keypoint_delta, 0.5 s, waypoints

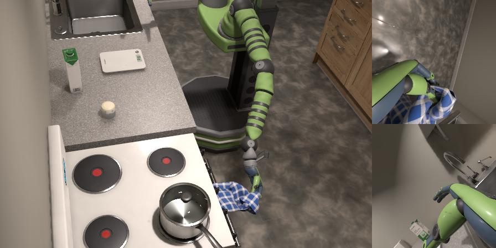R -185 1110 2013, -23 -2 -97, -95 -22 23, 118, tips 15 -28 141, 23 110 144, 6 110 144. L 379 1448 984, -28 5 -96, -51 -85 10, 2, tips 8 -31 146, 24 -43 145, 6 -53 146. Camera 2214, 5 71 70, 100 -7 0

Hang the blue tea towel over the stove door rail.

R500500500500500500500500500 L517532514494526503494515504t509467496i492521488m499516492
